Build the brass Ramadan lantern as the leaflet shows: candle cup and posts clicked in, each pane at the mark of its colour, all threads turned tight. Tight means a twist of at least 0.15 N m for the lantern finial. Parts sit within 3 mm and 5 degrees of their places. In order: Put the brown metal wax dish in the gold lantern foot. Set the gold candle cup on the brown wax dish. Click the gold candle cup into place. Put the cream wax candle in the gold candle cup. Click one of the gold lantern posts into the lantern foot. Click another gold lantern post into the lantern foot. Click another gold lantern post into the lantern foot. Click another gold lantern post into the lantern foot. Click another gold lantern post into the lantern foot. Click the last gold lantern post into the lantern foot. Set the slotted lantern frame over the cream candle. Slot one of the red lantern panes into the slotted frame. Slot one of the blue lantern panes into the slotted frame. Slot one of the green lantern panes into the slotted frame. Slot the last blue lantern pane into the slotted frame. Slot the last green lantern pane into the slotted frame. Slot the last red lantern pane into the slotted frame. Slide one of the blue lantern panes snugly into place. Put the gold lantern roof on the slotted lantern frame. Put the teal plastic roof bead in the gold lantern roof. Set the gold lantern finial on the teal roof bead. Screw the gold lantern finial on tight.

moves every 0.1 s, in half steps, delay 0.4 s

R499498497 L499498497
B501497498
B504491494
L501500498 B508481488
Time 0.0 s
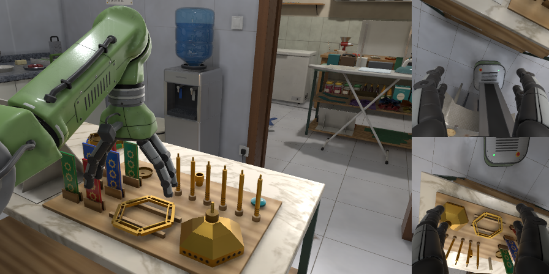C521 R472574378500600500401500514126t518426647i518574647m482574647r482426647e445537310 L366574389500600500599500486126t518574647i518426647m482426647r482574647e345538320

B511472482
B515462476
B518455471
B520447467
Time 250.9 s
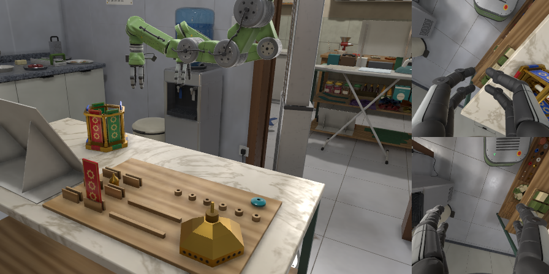C521 R479581678500600500478500402126t518426647i518574647m482574647r482426647e546545646 L428577616499600500505500400017t519517646i518483646m482483646r482516646e491533575

hold
hold
hold
hold
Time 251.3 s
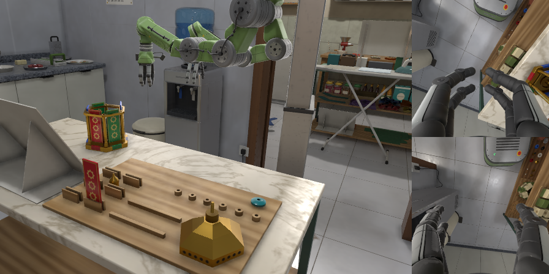C521 R492581683500600500468500405126t518426647i518574647m482574647r482426647e554545645 L435577627500600500494500400017t519517646i518483646m482483646r482516646e493533579

hold
hold
L502498479
L502498458500502500500
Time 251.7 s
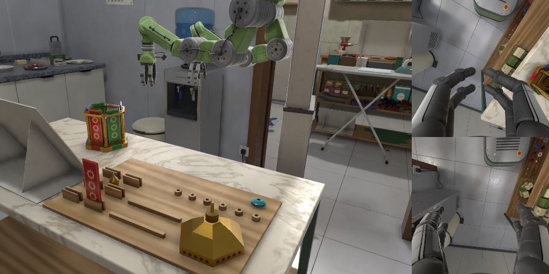C521 R493581684500600500467500406126t518426647i518574647m482574647r482426647e554545645 L435578628500600500494500400017t519517646i518483646m482483646r482516646e493533579

L500498437500504500500
L501496423500506500500
L500496405500506500500
L501496392498506499500
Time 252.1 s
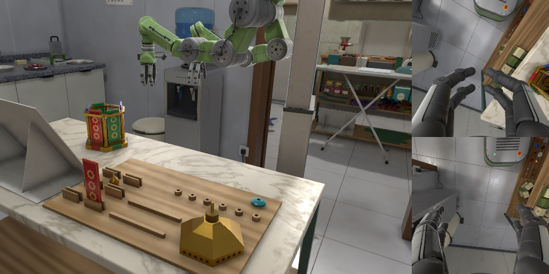C521 R493581684500600500467500406126t518426647i518574647m482574647r482426647e554545645 L436577626500600500494500400017t519517646i518483646m482483646r482516646e494534577

L501498386498506499500
L501498386498506499500
L499498385498506499500
L499496385498508499500
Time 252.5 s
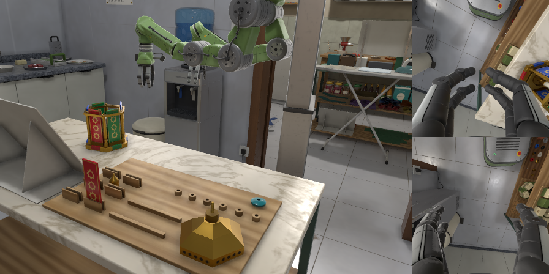C521 R493581684500600500467500406126t518426647i518574647m482574647r482426647e554545645 L435577609499600501490501401018t519517646i518483646m482483646r482516646e499537566

L501496386499508497500
L499496385498508499500
L499498385498506499500
L499498385496506498500
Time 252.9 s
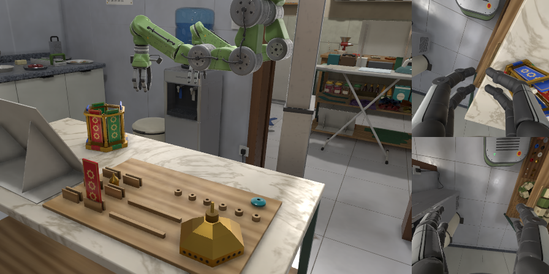C521 R493581683500600500467500406126t518426647i518574647m482574647r482426647e554545645 L435576586499600501485501401018t519517646i518483646m482483646r482516646e504538554

L501496386496508498500
L501496386498508499500e504500465
L501496386498506499500e497506464
L501498386498506499500e495506465
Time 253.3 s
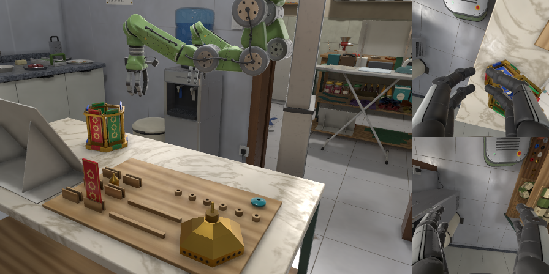C521 R493581683500600500467500406126t518426647i518574647m482574647r482426647e554545645 L435576562499600501480501402018t519517646i518483646m482483646r482516646e508537545

L499496385498508499500
L501496386498508499500
L500496388497506501500
L502496389497506501500
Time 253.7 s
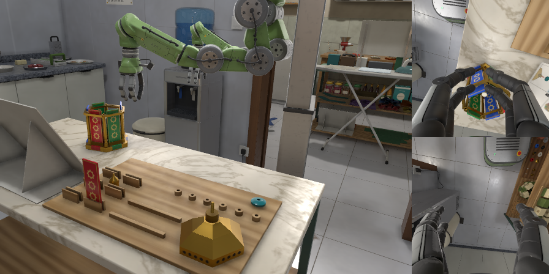C521 R493581683500600500467500406126t518426647i518574647m482574647r482426647e554545645 L435575539500600501475501403018t519517646i518483646m482483646r482516646e508537538

L502496389497506501500
L500496388497506501500
L500496388500508500500
L500494388500508500500e477474452
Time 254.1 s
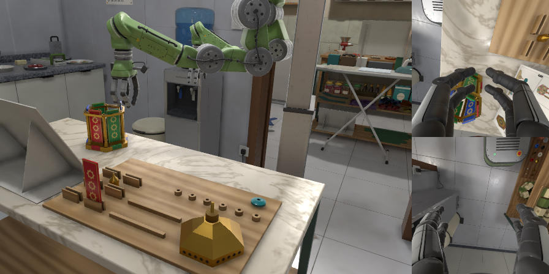C521 R493581683500600500467500406126t518426647i518574647m482574647r482426647e554545645 L434575515500600501470501405018t519517646i518483646m482483646r482516646e506535530

L500494388497506501500
L500496388497506503500
L501496390497506501500
L502494389497508501500
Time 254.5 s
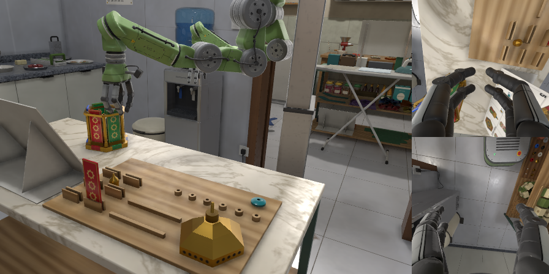C521 R493581683500600500467500406126t518426647i518574647m482574647r482426647e554545645 L434574492500600501465501406018t519517646i518483646m482483646r482516646e501531520

L500494390497508501500
L500496388497506501500
L500498388497506503500
L501502390498506504500
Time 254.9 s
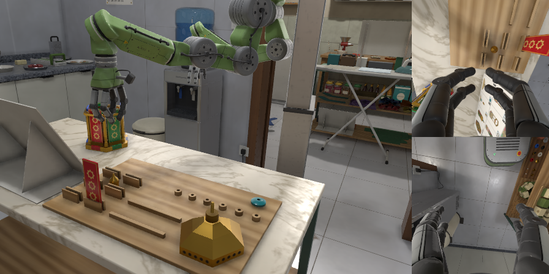C521 R493581683500600500467500406126t518426647i518574647m482574647r482426647e554545645 L434574468501600501460501408018t519517646i518483646m482483646r482516646e496527508

L500506399498506504500
L499512411497506501500
L501522444
L501526477
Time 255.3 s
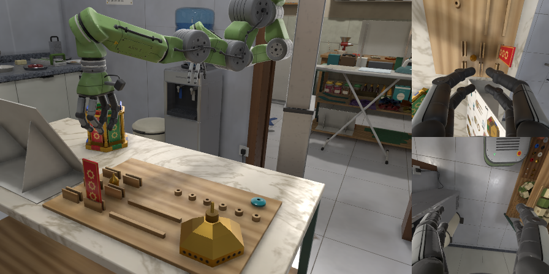C521 R493581683500600500467500406126t518426647i518574647m482574647r482426647e554545645 L434574445501600501456501410018t519517646i518483646m482483646r482516646e491520493

L499520497497500503500
L499510502
Re498498499 Le499522502
hold
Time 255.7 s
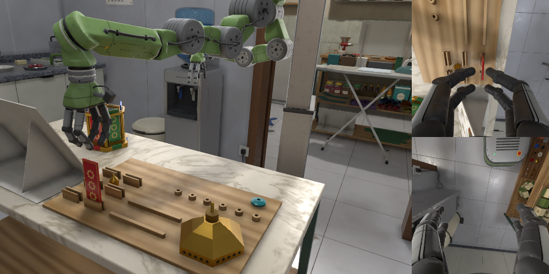C521 R493581683500600500467500406126t518426647i518574647m482574647r482426647e554545645 L434578429501600501453502412018t519517646i518483646m482483646r482516646e488516484

hold
hold
hold
hold
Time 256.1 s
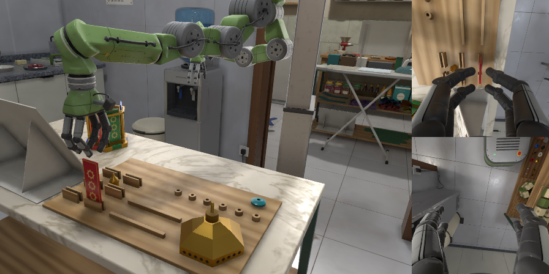C521 R493581683500600500467500406126t518426647i518574647m482574647r482426647e554545645 L434580429500600500453500412018t519517646i518483646m482483646r482516646e488519484

L503498503
L504498506
L503496508
hold
hold
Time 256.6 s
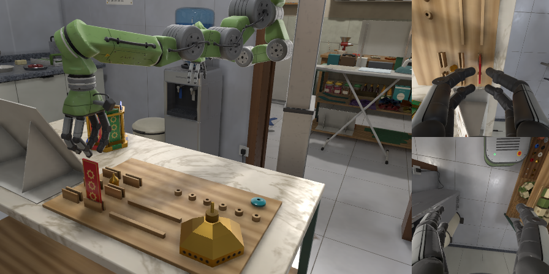C521 R493581683500600500467500406126t518426647i518574647m482574647r482426647e554545645 L434580429500600500453500412018t519517646i518483646m482483646r482516646e488519484

L504498502
hold
L502508501
L502520501500502500500
L502530501
L502536501
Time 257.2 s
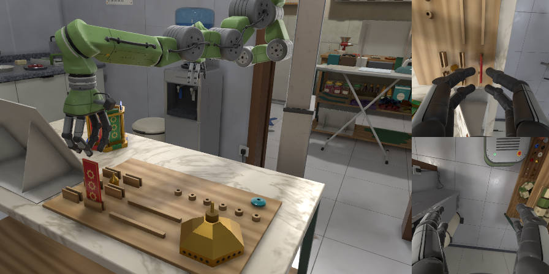C521 R493581683500600500467500406126t518426647i518574647m482574647r482426647e554545645 L434580429500600500453500412018t519517646i518483646m482483646r482516646e488520485

L502534501
L504526502
L504512502
hold
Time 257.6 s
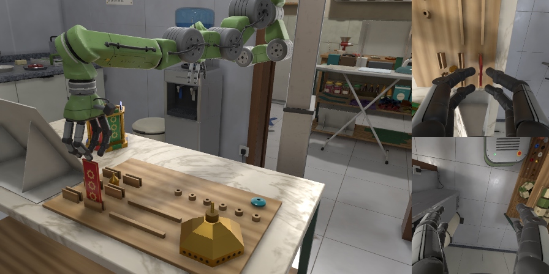C521 R493581683500600500467500406126t518426647i518574647m482574647r482426647e554545645 L433585429500600500452500412018t519517646i518483646m482483646r482516646e488522484

L504498502
Lt500499500m500501500r500499500
Lt500495500i500504500m500504500r500496500
hold
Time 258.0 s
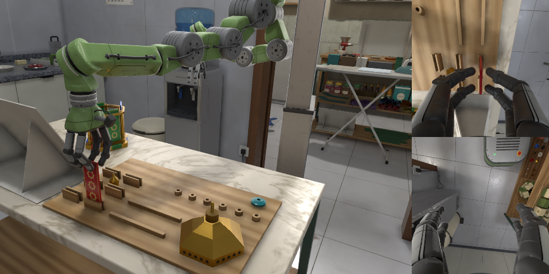C521 R493581683500600500467500406126t518426647i518574647m482574647r482426647e554545645 L433590429500600500452500412018t519517646i518483646m482483646r482516646e488524484

Lt500495500m500504500r500495500
Lt500495500i500504500m500504500r500495500
Lt500495500i500504500m500504500r500495500
Lt500495500i500504500m500504500r500495500
Lt499500500i500504500m500504500r500495500
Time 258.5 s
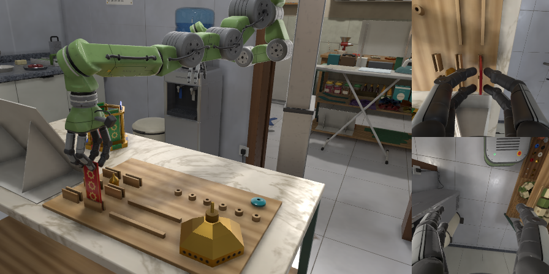C521 R493581683500600500467500406126t518426647i518574647m482574647r482426647e554545645 L433590429500600500452500412009t519512646i518487646m482487646r482513646e488524484

Lt500498499i500503499m500503499r500497499
Lt500492496i500511495m500511495r500489495
Lt500485493i500518491m500519490r500481490
Lt500484491i500521488m500522488r500478487
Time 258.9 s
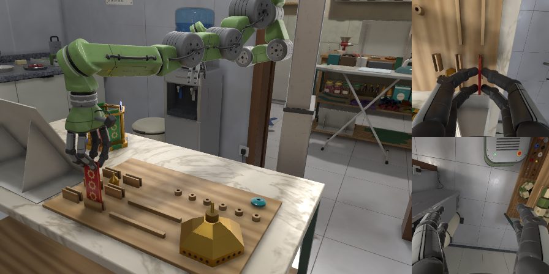C521 R493581683500600500467500406126t518426647i518574647m482574647r482426647e554545645 L434590429500600500452500412003t518508647i518489647m482490647r482508647e488524484

Lt500485492i500521489r500479488
hold
hold
L504458502
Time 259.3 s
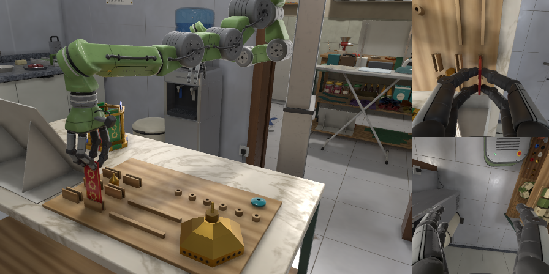C521 R493581683500600500467500406126t518426647i518574647m482574647r482426647e554545645 L433590429500600500452500412000t518506646i518491646m482491646r482506646e488524484

L502422505
L498418527499498502500
L494438556
L489450584501496498500
L485454602501496498500
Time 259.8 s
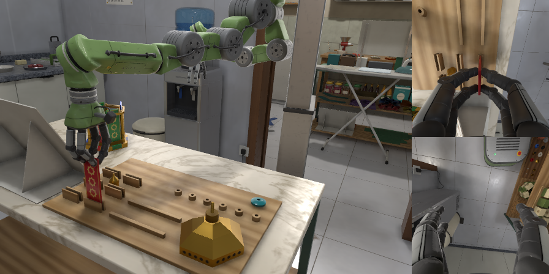C521 R493581683500600500467500406126t518426647i518574647m482574647r482426647e554545645 L433583429500600499452499412000t518506646i518491646m482491646r482506646e488521485

L483462610503494499500
L485466612503494499500
L485468612
L484468614503496499500
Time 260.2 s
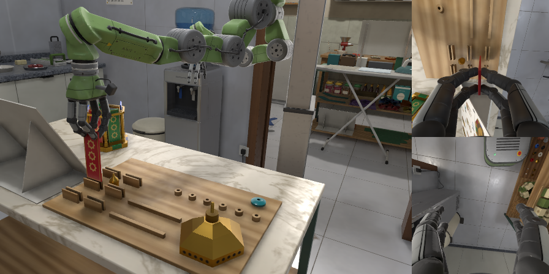C521 R493581683500600500467500406126t518426647i518574647m482574647r482426647e554545645 L431571444499600499454498411000t518506646i518491646m482491646r482506646e489523494

L484470614503494499500
L484470614503494499500
L484470614503496499500e500476554
Re500500500 L484468614503496499500e502470553
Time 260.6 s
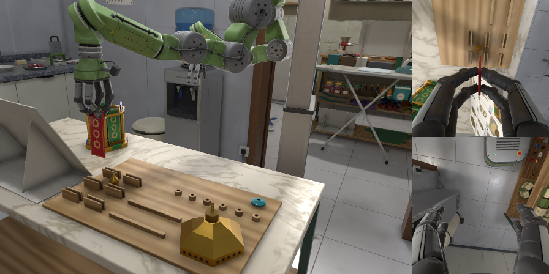C521 R493581683500600500467500406126t518426647i518574647m482574647r482426647e554545645 L427565467499600499457499410000t518506646i518491646m482491646r482506646e490524507

L484470614503494499500
L486472613
L485468612501496498500
L485468611501494498500
